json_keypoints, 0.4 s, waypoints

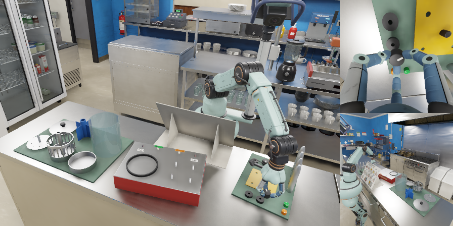R 483 368 65, 0 0 -100, -72 69 0, 26, tips 0 -20 145, 18 11 145, -18 11 145. Base. Camera 1302 254 852, -80 -33 -50, -40 91 3
{"arm": {"points": [483.1, 368.3, 185.2, 499.6, 352.4, 65.1, 466.4, 384.4, 65.2], "thumb": [0.0, -20.5, 145.1], "index": [18.2, 11.3, 145.3], "middle": [-17.9, 11.4, 145.2]}, "base": [0.0, 0.0, 0.000]}

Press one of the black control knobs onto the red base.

{"arm": {"points": [475.1, 270.6, 211.2, 478.8, 255.3, 91.2, 471.1, 285.4, 91.2], "thumb": [0.0, 6.6, 129.1], "index": [-15.5, -9.2, 119.4], "middle": [15.7, -9.2, 119.3]}, "base": [-0.2, 0.0, 0.000]}
